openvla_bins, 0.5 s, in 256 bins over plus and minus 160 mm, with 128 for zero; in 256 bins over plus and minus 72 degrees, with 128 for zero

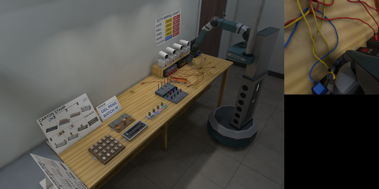R 580 -406 2546, 10 14 99, -52 85 -7, 1, tips 19 35 106, 19 56 108, 6 45 63. Base. Camera 1243, -6 -80 -59

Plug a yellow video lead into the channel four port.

126 126 128 128 128 128 0 128 128 128 128 128 128 128 128 128 128 128 128
